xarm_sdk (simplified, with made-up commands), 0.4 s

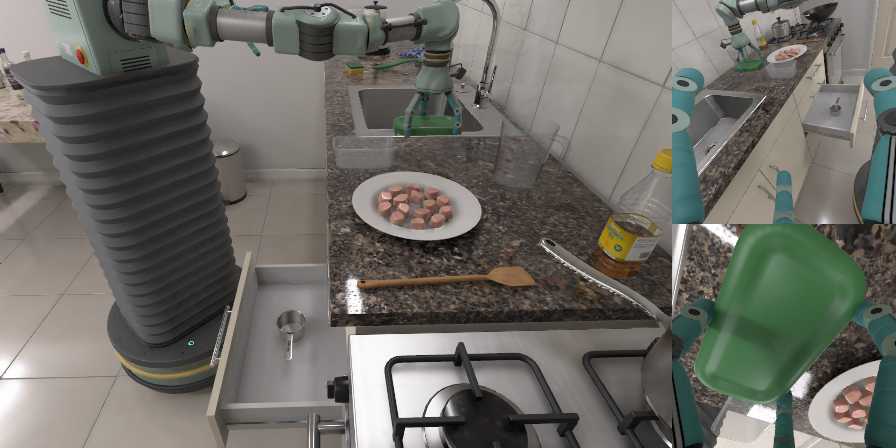R 501 -670 1002, 2 -2 -100, -70 -71 0, 124, tips 0 -71 147, 60 35 147, -59 35 147. L 478 32 1153, -26 -95 -16, -95 21 24, 142, tips 0 82 147, 71 -41 147, -71 -41 147. Camera -366 -1159 1377, 59 56 -58, 69 -73 0
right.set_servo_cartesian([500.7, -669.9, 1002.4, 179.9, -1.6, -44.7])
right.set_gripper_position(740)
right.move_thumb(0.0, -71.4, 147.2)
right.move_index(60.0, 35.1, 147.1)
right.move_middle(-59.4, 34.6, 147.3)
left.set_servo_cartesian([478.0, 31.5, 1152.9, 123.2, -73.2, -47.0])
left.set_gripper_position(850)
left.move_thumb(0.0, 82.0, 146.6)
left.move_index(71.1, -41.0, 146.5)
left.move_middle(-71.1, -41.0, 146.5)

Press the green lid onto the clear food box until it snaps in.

right.set_servo_cartesian([456.0, -660.2, 1020.7, 179.9, -2.6, -44.7])
right.set_gripper_position(652)
right.move_thumb(0.0, -59.6, 148.8)
right.move_index(46.7, 25.5, 149.1)
right.move_middle(-46.1, 25.3, 149.2)
left.set_servo_cartesian([478.5, 31.3, 1152.7, 123.1, -73.2, -47.0])
